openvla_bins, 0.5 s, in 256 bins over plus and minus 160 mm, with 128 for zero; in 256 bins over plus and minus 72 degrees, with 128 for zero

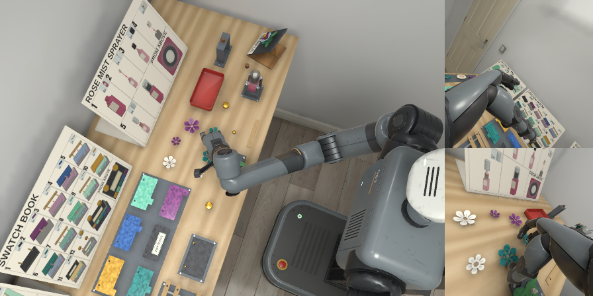R -39 13 1366, -3 32 95, -28 -91 30, 35, tips 17 11 116, 27 81 115, 6 44 75, -13 40 66. L -63 381 864, -60 -68 42, 79 -57 22, 96, tips 17 13 122, 29 -106 123, 6 -107 125, -18 -107 121. Camera 1346, 1 -31 -95

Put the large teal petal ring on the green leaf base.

126 131 132 128 129 128 87 128 129 127 128 127 128 128 128 128 128 129 128 128 128 128 128 128 128 255 128 128 128 128 128 128 128 128 128 128 128 128
